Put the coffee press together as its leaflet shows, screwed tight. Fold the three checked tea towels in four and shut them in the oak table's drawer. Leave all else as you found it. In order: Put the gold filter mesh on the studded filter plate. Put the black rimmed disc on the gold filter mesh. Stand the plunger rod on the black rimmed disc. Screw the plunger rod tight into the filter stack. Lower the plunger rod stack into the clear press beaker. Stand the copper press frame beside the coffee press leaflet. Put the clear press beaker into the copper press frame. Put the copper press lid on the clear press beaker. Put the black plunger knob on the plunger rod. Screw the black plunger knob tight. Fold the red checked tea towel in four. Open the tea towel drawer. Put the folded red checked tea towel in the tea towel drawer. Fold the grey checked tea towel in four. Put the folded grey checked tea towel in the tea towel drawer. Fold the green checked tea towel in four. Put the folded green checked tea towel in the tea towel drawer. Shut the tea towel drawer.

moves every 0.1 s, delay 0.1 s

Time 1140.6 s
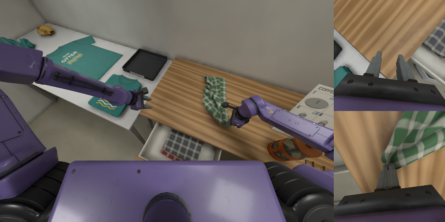C562 R591657309500600500544500590002e634577241 L478641336551581530512528405037e411528290 E500562

L563499510494497488500
L563499510494497489500
L563499510494497489500
L563499509495497488500
L562499509495496488500
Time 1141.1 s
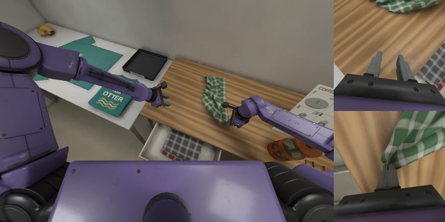C562 R591657309500600500544500590002e634577241 L506641340562574525519517403037e422538300 E500562

L560499509495496489500
L558498510494497489500
L553499509495497490500
L545499508496498491500
L533500506497498494500
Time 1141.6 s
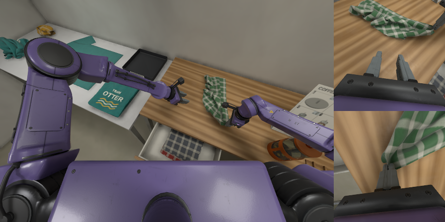C562 R591657309500600500544500590002e634577241 L532640344572566522526504403037e432550307 E500562

L522499504498499496500
L511500502
hold
hold
L500501500
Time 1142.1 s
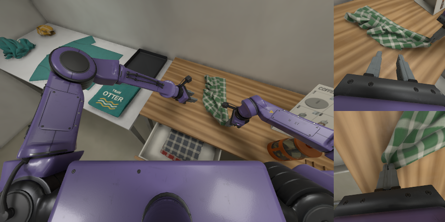C562 R591657309500600500544500590002e634577241 L541640345575562522527500404037e437555309 E500562

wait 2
R499497500
R499492499
R498484499
R497477499
R497469499
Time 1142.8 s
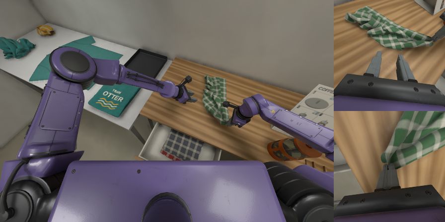C562 R591654308500600500544500590002e634577240 L541640345576562522527500404037e437555309 E500562

R496465499
R496462499
R496462500
R496461500
R496462499
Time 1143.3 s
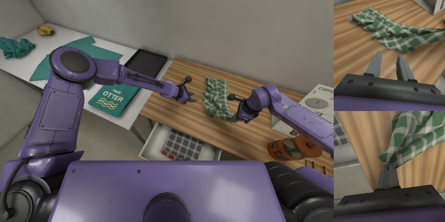C562 R589638308500600501544500590002e634579237 L541640345576562522527500404037e437555309 E500562

R496461499
R496462499
R496461500
R496463499
R497465500
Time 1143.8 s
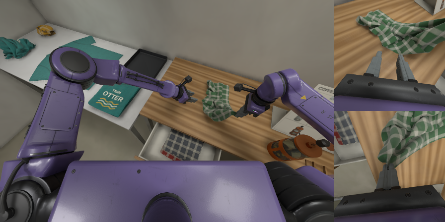C562 R587621308500600501544500590002e634577238 L541640345576562522528500404037e437555309 E500562

R497469499
R498476500
R498484500
R499492500
hold
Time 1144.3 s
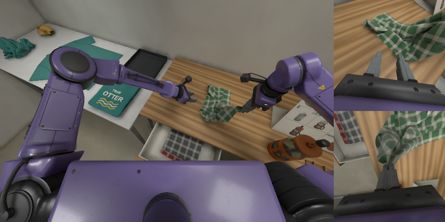C562 R586609308500600500544500590002e634574241 L541640345576562522528500404037e437555309 E500562

hold
hold
hold
hold
hold
